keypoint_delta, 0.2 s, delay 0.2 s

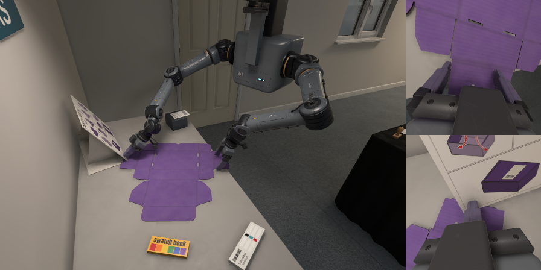R -397 731 912, -69 67 -29, -39 -1 92, 0. L 92 737 882, -41 91 9, -4 -12 99, 94. Base. Camera 760, 1 55 84, 100 -2 0

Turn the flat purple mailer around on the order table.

R495501496502500498501501498 L500501507502497506501503507 B500500500
